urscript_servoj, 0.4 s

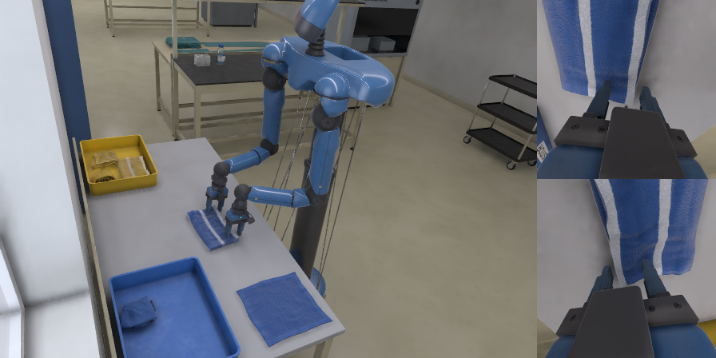R joints -19 -10 102 -2 -85 -75, 387 -119 851, 14 1 -99, 99 7 14, 53. L joints -28 -10 102 -4 -86 -58, 368 80 851, 14 1 -99, -99 -7 -14, 53. Torso joints 796. Base. Camera 971 1324 2045, -44 -72 -54, -88 45 11
servoj([-0.3290, -0.1725, 1.7820, -0.0348, -1.4779, -1.3123]) # right
rq_move(111) # right
servoj([-0.4878, -0.1742, 1.7843, -0.0711, -1.4931, -1.0069]) # left
rq_move(112) # left
set_torso([0.796])
set_base([0.000, 0.000, 0.0000])

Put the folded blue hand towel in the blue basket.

servoj([-0.3288, -0.1701, 1.7450, -0.0348, -1.4419, -1.3111]) # right
servoj([-0.4877, -0.1715, 1.7451, -0.0711, -1.4564, -1.0040]) # left
set_base([0.000, 0.000, 0.0002])
